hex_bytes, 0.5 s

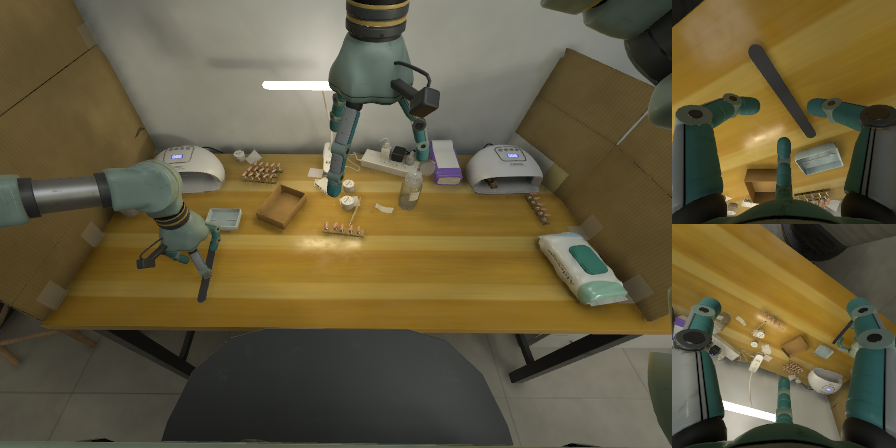R 40 256 336, 0 100 0, -100 0 1, 142, tips 0 -82 147, 71 41 147, -71 41 147. L -310 578 357, 0 100 0, -100 0 -5, 58, tips 0 36 138, 33 -19 139, -32 -18 139. Camera 632, 0 78 63, 100 0 0

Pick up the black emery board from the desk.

8008008008008008000008008008008008008008008008007FE7F08A78038057A8AF98007C77B87A08387B08438287B3
